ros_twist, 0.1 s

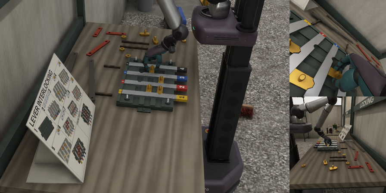R 349 69 42, 1 -3 -100, 99 -11 1, 20, tips 14 30 124, 24 65 125, 6 65 125, -10 43 56, -22 42 51. Base. Camera 413 1509 951, -2 -80 -60, -100 -1 5

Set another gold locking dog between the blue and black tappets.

twist: {linear: {x: 0.000, y: 0.000, z: 0.000}, angular: {x: 0.00, y: 0.00, z: 0.00}}
gripper: {position: 0.005}
thumb: {thumb_x: -0.010, thumb_y: -0.138, thumb_z: 0.060}
index: {index_x: 0.015, index_y: 0.072, index_z: 0.030}
middle: {middle_x: 0.008, middle_y: 0.068, middle_z: 0.031}
ring: {ring_x: 0.000, ring_y: 0.000, ring_z: 0.000}
little: {little_x: 0.000, little_y: 0.000, little_z: 0.000}
cmd_vel: {linear: {x: 0.000, y: 0.000}, angular: {z: 0.00}}
